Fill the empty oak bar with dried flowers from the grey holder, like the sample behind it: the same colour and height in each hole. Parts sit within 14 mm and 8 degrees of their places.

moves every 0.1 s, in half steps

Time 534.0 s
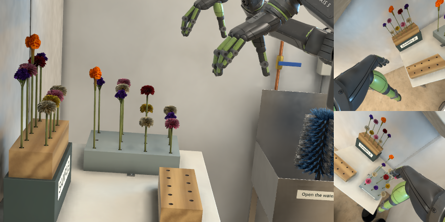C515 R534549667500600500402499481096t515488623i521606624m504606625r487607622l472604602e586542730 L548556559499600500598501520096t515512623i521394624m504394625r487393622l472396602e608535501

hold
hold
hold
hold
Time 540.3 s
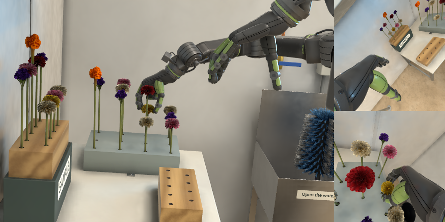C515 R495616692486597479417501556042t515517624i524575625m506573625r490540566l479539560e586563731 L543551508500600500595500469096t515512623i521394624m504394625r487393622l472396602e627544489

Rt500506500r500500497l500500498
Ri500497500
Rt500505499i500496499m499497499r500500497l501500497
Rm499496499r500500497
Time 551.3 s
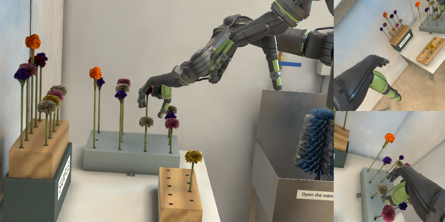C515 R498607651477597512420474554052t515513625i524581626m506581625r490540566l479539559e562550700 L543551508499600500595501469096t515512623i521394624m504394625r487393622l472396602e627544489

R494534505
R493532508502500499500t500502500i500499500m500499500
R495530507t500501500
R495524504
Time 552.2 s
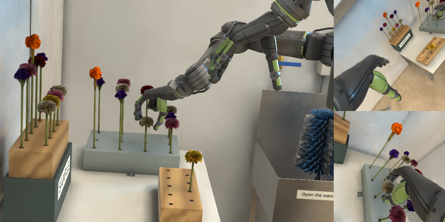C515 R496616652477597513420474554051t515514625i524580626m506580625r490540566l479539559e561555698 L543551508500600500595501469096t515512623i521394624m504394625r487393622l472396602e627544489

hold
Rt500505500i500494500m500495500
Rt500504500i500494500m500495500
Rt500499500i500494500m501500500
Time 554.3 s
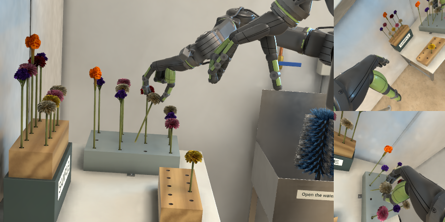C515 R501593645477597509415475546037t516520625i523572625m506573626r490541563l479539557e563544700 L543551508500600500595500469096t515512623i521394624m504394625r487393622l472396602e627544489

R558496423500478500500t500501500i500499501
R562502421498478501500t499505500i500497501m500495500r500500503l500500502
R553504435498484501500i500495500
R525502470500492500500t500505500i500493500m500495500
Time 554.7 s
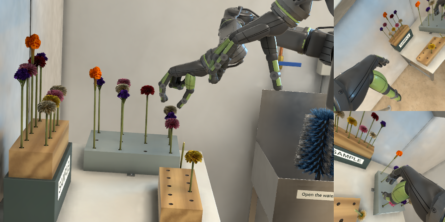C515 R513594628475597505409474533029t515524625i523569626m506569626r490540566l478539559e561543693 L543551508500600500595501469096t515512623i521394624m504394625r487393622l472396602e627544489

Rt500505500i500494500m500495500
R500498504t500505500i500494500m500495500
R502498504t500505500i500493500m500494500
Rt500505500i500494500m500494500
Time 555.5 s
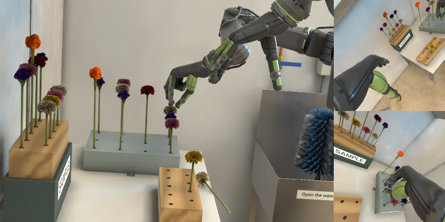C515 R514594628475597505409474532002t515536625i524553626m506555626r490541566l478539560e560543692 L543551508499600500595501469096t515512623i521394624m504394625r487393622l472396602e627544489

Rt500505500
Rt500505500
Rt500503499i500501500m500498499r500500499
Rm500499499l500500499
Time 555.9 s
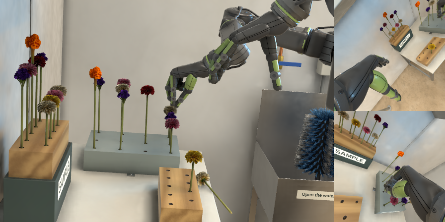C515 R514594628475597505409474532000t515539625i523548625m506551626r490541566l478539560e560543692 L543551508500600500595501469096t515512623i521394624m504394625r487393622l472396602e627544489

hold
hold
Rr500500499
R504500503
R509508505496494500500t500497500i502511502m501506501l501500500
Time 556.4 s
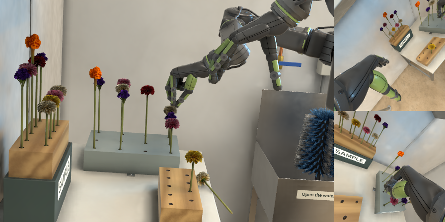C515 R514594628475597505409474532000t515539625i523548625m506550625r490540565l478539559e560543692 L543551508500600500595501469096t515512623i521394624m504394625r487393622l472396602e627544489

R516520510490490498500t500484501i504523503m501521502r500500501
R523536516484484499500t500474500i502529501m500525500l500500501
R531548518479478497500t501477499i500525498m499524499
R535554521477474493500i498515498
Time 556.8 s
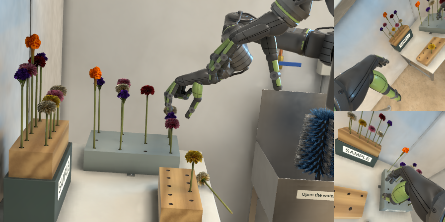C515 R518602629476597492405479523045t515516625i525576627m506576626r490540566l478539559e564548703 L543551508500600500595501469096t515512623i521394624m504394625r487393622l472396602e627544489

R536556520477474493500
R536556520476474492500t500498500
R536556518475474490500
R534558519475474490500
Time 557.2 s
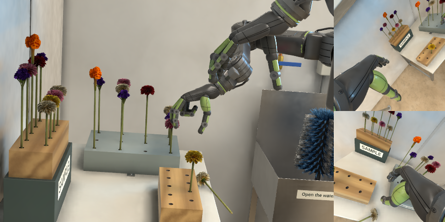C515 R525613632485595474401487509057t515511624i524582626m506582625r490540566l478539559e573557719 L543551508499600500595501469096t515512623i521394624m504394625r487393622l472396602e627544489

R532558520477474489500
R532558520479472488500
R529558519479472488500
R524556517479474488500
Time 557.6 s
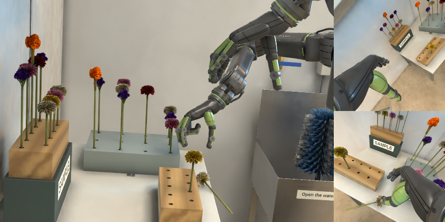C515 R532626636500590457401495490057t515511624i524582626m506582625r490540566l478539559e583562729 L543551508500600500595501469096t515512623i521394624m504394625r487393622l472396602e627544489

R517550516483476488500
R511542514490480494500e501496502
R506530513495484498500e493494495
R504522509498490501500e493496495
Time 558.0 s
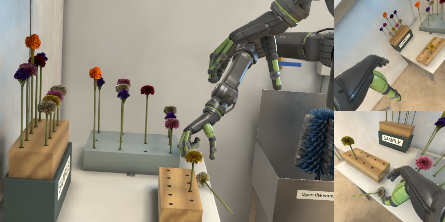C515 R536637639515585449404500472057t515511624i523582626m506582625r490540566l478539559e585562730 L543551508500600500595500469096t515512623i521394624m504394625r487393622l472396602e627544489

R503512505500494500500e493496495
R504506503500496500500e493494495
R503504501e496500497
Re496500497
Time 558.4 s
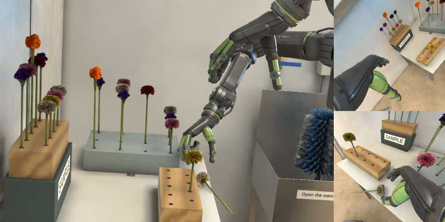C515 R536640640516585449405500469057t515511624i523582626m506582625r490540566l478539559e584561729 L543551508500600500595500469096t515512623i521394624m504394625r487393622l472396602e627544489

hold
hold
R503498501500498500500
hold
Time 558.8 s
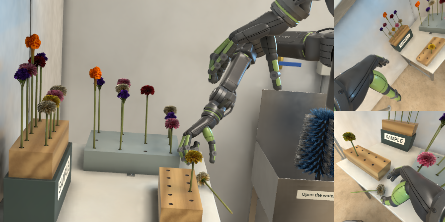C515 R536640640517585449405500468057t515511624i523582626m506582625r490540566l478539559e584561729 L543551508500600500595500469096t515512623i521394624m504394625r487393622l472396602e627544489

hold
R505512493499500498500t500501500
R508526485t500506500i500498500m500498500r500500499l501500499
R511532481498500496500t500501500i500501500m501500500r500500501l501500500
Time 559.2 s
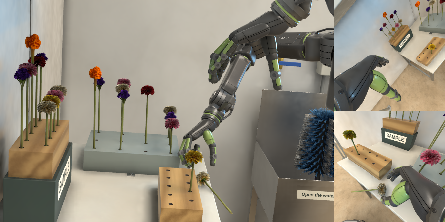C515 R537643638518584449405501468055t515512624i523582626m506582625r490540566l478539559e583564728 L543551508500600500595500469096t515512623i521394624m504394625r487393622l472396602e627544489

R512530483t500504500i500498500m500498500r500500499l500500499e497538490
R508526485t499500500i500500499m500499500r500500501l500500501e504542494
R507522488498500501500t500504500i500498500m500498500r500500499l500500499
R505514491t500499500i501500500m500499500r500500501l500500501
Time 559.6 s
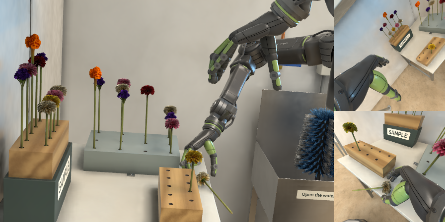C515 R539649635519584448405501468051t515515624i523581625m506580625r490540566l479539559e583572726 L543551508500600500595500469096t515512623i521394624m504394625r487393622l472396602e627544489

R505506496t500499500i500498500m500499500
hold
hold
hold
R501500502t500505500i500495500m500495500
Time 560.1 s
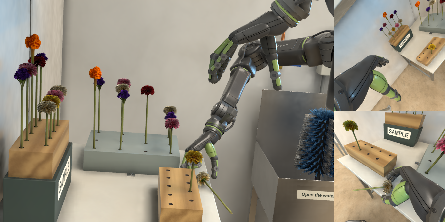C515 R539650634518583448405501468050t515514624i524579625m506580625r490540566l478539560e583573726 L543551508500600500595500469096t515512623i521394624m504394625r487393622l472396602e627544489

hold
Ri500495500m500495500
Rt500504500i500495500m500495500
Rt500499500i500495500m500495500
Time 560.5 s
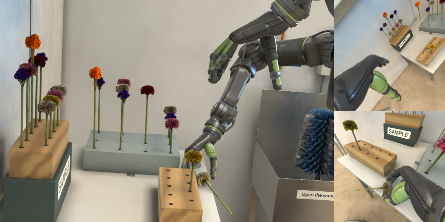C515 R539650634519583448405501468040t515518625i524574625m506574625r490540566l478539560e583573726 L543551508500600500595500469096t515512623i521394624m504394625r487393622l472396602e627544489

Rt500502500i500499500m500499500
Rt500505499m500500499r500500497l501500498
Rt501508499i500499499m500499499
Rr500500497l501500497
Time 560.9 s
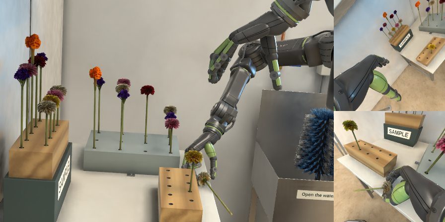C515 R539650634519583448405501468039t515519624i524573625m506574625r490540564l479539558e583573726 L543551508500600500595500469096t515512623i521394624m504394625r487393622l472396602e627544489

Rt500505500i500497500m500497500r500500497
Rl500500498
Rr500501498l500501498
hold
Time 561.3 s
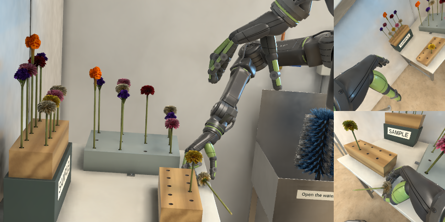C515 R539650634519583448405501468038t515520625i524573626m506573626r490541561l479540556e583573726 L543551508500600500595500469096t515512623i521394624m504394625r487393622l472396602e627544489

R502486499
R502464499t500503499
R500444500503500501500
R502434499508500503500t501503499i499499499r500500501l500499501
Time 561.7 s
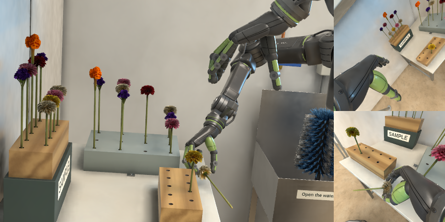C515 R539644634518584449405501468038t515519624i524572626m506573626r490541561l479540555e583569727 L543551508500600500595500469096t515512623i521394624m504394625r487393622l472396602e627544489

R501432493515500508500
R500434487525500515500i500499500m500499500
R499438480530500517500t500503500
R499442476531502518500m500499499
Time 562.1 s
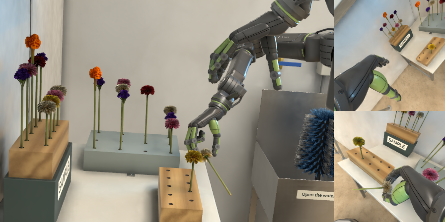C515 R538630632510593463405498468038t515520624i524573625m506573626r490541562l479539556e581562726 L543551508500600500595500469096t515512623i521394624m504394625r487393622l472396602e627544489

R498446472532502520500
R498448472534502519500
R498450472533500517500
R498452472531500518500
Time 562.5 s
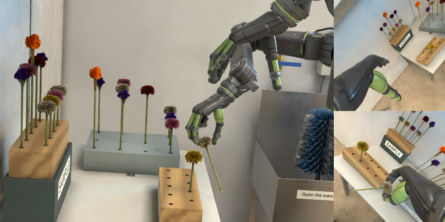C515 R537619626496599487406492468038t515520624i524572626m506573625r490541562l479539556e571556716 L543551508500600500595500469096t515512623i521394624m504394625r487393622l472396602e627544489

R497454470532502520500
R497456470532502520500
R497456470532502520500
R497458470531502518500
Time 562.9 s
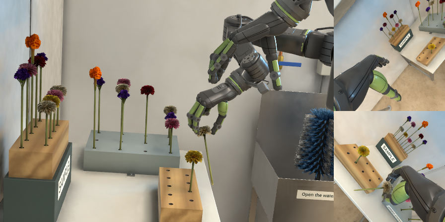C515 R536609621481598511407485467038t515520624i524572626m506573625r490541562l479539556e562549699 L543551508500600500595500469096t515512623i521394624m504394625r487393622l472396602e627544489

R495460471531500518500
R494464474532500520500
R495468476529502519500
R494474478524502517500
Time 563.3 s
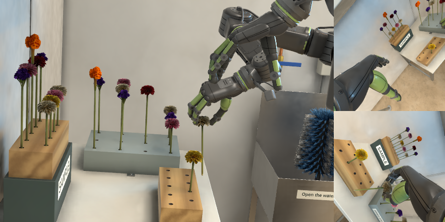C515 R534601615467589533409480464038t515520624i524572626m506573625r490541562l479539556e558542681 L543551508500600500595500469096t515512623i521394624m504394625r487393622l472396602e627544489

R493480481520500515500
R493486486517500512500e501478451
R488492484513500509500e504470454
R479496479509498505500e505476460
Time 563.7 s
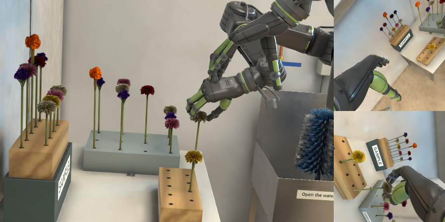C515 R531598611460580544411477461038t515520624i524572626m506573625r490541562l479539556e558537670 L543551508500600500595500469096t515512623i521394624m504394625r487393622l472396602e627544489

R475500481504498503500
R481504493
R490506503
R496504506
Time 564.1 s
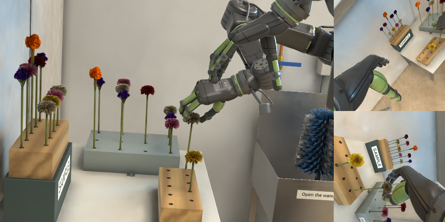C515 R527599608459579546411477460037t515520624i524572626m506573625r490541562l479539556e558536667 L543551508500600500595501469096t515512623i521394624m504394625r487393622l472396602e627544489

R500502504
hold
hold
hold
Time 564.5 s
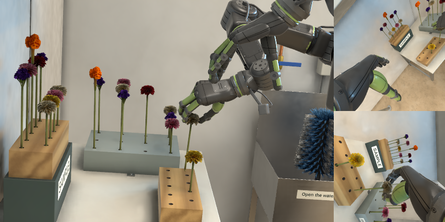C515 R526599609458579545411477460037t515520624i524572626m506573625r490541562l479539556e558536667 L543551508499600500595501469096t515512623i521394624m504394625r487393622l472396602e627544489

R508504498
R513508494
R513506494
R510504497
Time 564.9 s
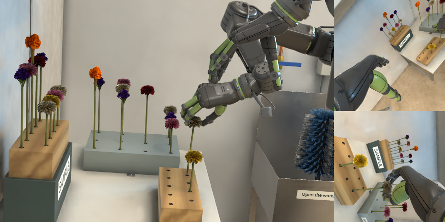C515 R528601607458579545412477460037t515520624i524572626m506573625r490541562l479539556e558537665 L543551508500600500595501469096t515512623i521394624m504394625r487393622l472396602e627544489

R505504502
R500506504
R498508505
R498510505
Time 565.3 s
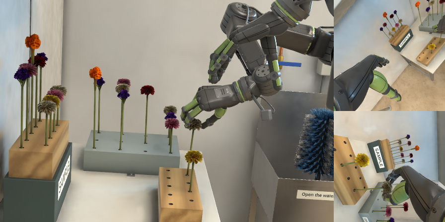C515 R528603608459579546411477460037t515520624i524572626m506573625r490541562l479539556e558538665 L543551508500600500595500469096t515512623i521394624m504394625r487393622l472396602e627544489

R498508505
R499504503
hold
hold
R502498504
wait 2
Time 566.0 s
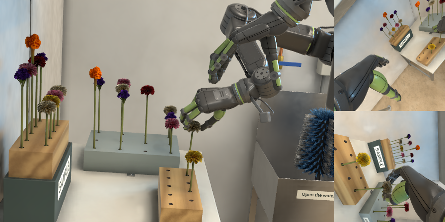C515 R528604608459579545411477460037t515520624i524572626m506573625r490541562l479539556e558539665 L543551508500600500595501469096t515512623i521394624m504394625r487393622l472396602e627544489

hold
hold
R502498504
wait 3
R500508504497500499500
R499520507496500497500
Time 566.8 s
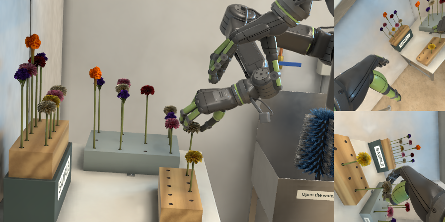C515 R527606608459580545411477460037t515520624i524572626m506573625r490541562l479539556e558540665 L543551508499600500595501469096t515512623i521394624m504394625r487393622l472396602e627544489

R499530507496500495500
R499536507
R500536504497500499500
R502534504
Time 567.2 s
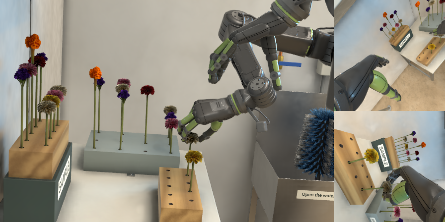C515 R527614609461581543411478461037t515520624i524572626m506573625r490541562l479539556e557544666 L543551508500600500595500469096t515512623i521394624m504394625r487393622l472396602e627544489

R502526504
R503518501t499502500
R503508501t500501500i500499500
Rt500499500i500501500m500501500
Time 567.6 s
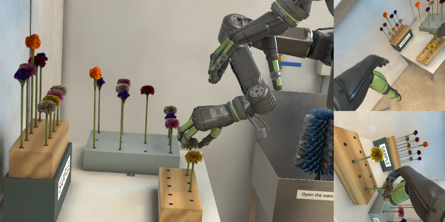C515 R527617609461581543411478461038t515520624i524572626m506573625r490541562l479539556e556547665 L543551508499600500595501469096t515512623i521394624m504394625r487393622l472396602e627544489

Rt501497500i500504500m500503500
Rt501495500i500506500m500505500
Rt500495500i500506500m500505500r500500502l500500502
hold
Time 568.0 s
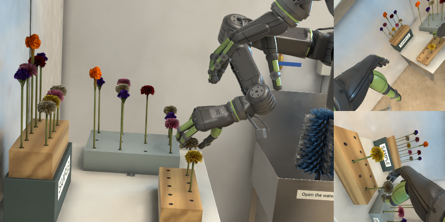C515 R527617609461581543411478461047t515515624i524578626m506578625r490541562l479539556e556547665 L543551508500600500595501469096t515512623i521394624m504394625r487393622l472396602e627544489

Rr500499503
R503494501t500498500i500502500m500502500r500500502l500500502
R510480493r500500502
R517462485t500499500
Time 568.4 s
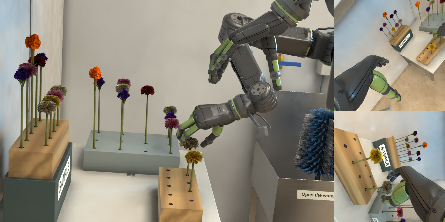C515 R528615608461581543411478461053t515513624i524581626m506580625r491541566l478539559e557546664 L543551508500600500595500469096t515512623i521394624m504394625r487393622l472396602e627544489

R522450481496502497500
R520446481494504496500
R513458494493506495500
R505470506492508493500
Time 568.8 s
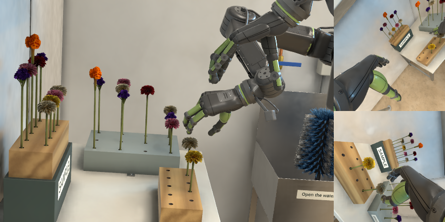C515 R532605605465584541409479465053t515513624i524581626m506581625r491541566l478539559e557541663 L543551508499600500595501469096t515512623i521394624m504394625r487393622l472396602e627544489

R497480517491508491500
R494486525489510492500
R489488541486512489500
R482488555480516487500
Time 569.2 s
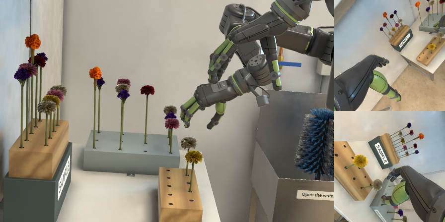C515 R530603609473589536405483472053t515513624i524581626m506581625r491541566l478539559e558540672 L543551508500600500595501469096t515512623i521394624m504394625r487393622l472396602e627544489

R478492569478520486500
R475498577475520485500
R473502582473520486500
R472502585473520486500
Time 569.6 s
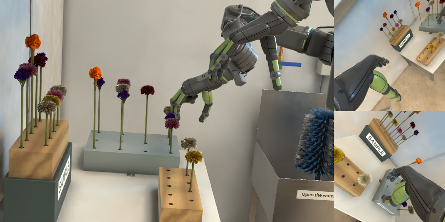C515 R524603627489598519401491492053t515513624i524581626m506581625r491541566l478539559e561542692 L543551508500600500595501469096t515512623i521394624m504394625r487393622l472396602e627544489

R472502585473520486500
R469502584472520489500
R472504580474520492500
R475504577478520495500
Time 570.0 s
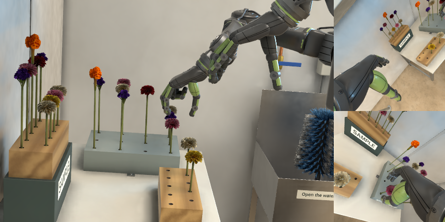C515 R518604644499600500400499508053t515513624i524581626m506581625r491541566l478539559e569546712 L543551508499600500595501469096t515512623i521394624m504394625r487393622l472396602e627544489

R481502562488516497500
R485502547497512499500
R490502529500508500500
R495500518500506500500
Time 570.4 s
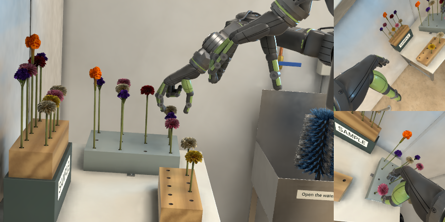C515 R515605653500600496401500516053t515513624i524581626m506581625r491541566l478539559e574548719 L543551508500600500595500469096t515512623i521394624m504394625r487393622l472396602e627544489

R498498510
R499498507500502500500
hold
hold
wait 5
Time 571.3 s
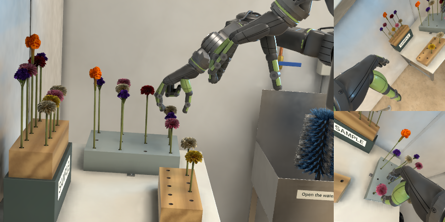C515 R514605654500600496402501517053t515513624i524581626m506581625r491541566l478539559e574548719 L543551508500600500595500469096t515512623i521394624m504394625r487393622l472396602e627544489

R504514500
R506530499
R506534499
R504532500t500501500
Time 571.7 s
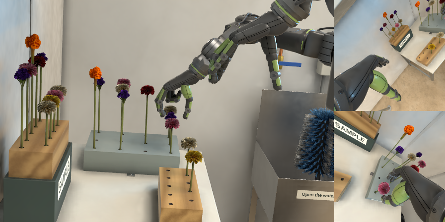C515 R515609653500600496401501517053t515513624i524581626m506581625r491541566l478539559e574550719 L543551508500600500595500469096t515512623i521394624m504394625r487393622l472396602e627544489

R504530500t500505500i500498500m500498500r500500499l501500499
R503526501t500501500i500499500m500500501r500499500l501500500
R503518501i500499500m500499500
R503508501
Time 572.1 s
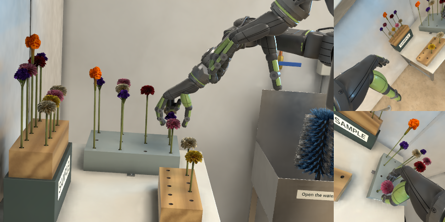C515 R515616653500600496402500517050t515515624i524580626m506580625r491540566l479539559e574553719 L543551508500600500595500469096t515512623i521394624m504394625r487393622l472396602e627544489

hold
hold
Rt500505500i500495500m500495500
hold
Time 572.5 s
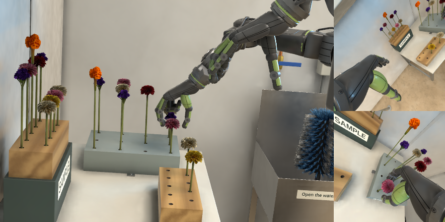C515 R515617653500600496402500517048t515515624i524578626m506578625r491540566l479539559e574553719 L543551508500600500595500469096t515512623i521394624m504394625r487393622l472396602e627544489

Ri500494500m500495500
Rt500504500i500494500m500495500
Rt500504500i500494500m500495500
Rt500504500i500494500m500495500
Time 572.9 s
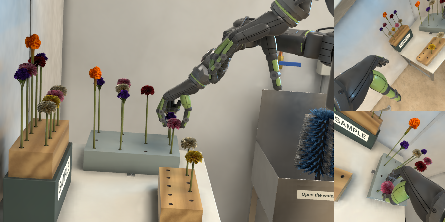C515 R515617653500600496402500517037t515520625i524571626m506572625r491540566l479539559e574553719 L543551508500600500595500469096t515512623i521394624m504394625r487393622l472396602e627544489

Rt500503499i500498499m500499499
Rt500504499r499501498l500500498
Ri499499499r500500497
Rt501505500i499497500m500498500r500500497l500500497
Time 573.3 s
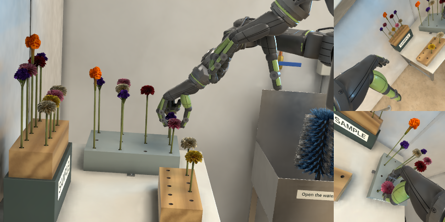C515 R515617653500600496402500517036t515521624i524571625m506572625r490540564l479539557e574553719 L543551508500600500595500469096t515512623i521394624m504394625r487393622l472396602e627544489

Rr500500497
hold
hold
R500476500
